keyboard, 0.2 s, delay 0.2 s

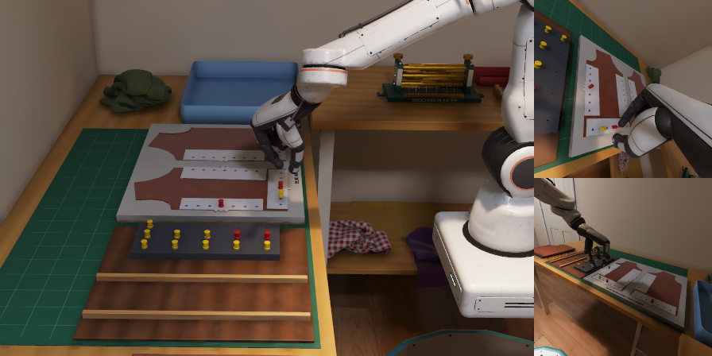R 46 677 1394, 20 95 22, -78 3 62, 7, tips 22 44 176, 22 83 177, 9 62 105, -14 57 93, -30 56 84. Base. Camera 785, 0 46 89, 100 -1 0

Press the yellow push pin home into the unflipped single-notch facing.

> d3 f2 w1 k2 q4 x7 thumb -1 -3 2 index -1 6 2 middle 0 0 2 ring 0 0 2 little 0 0 1
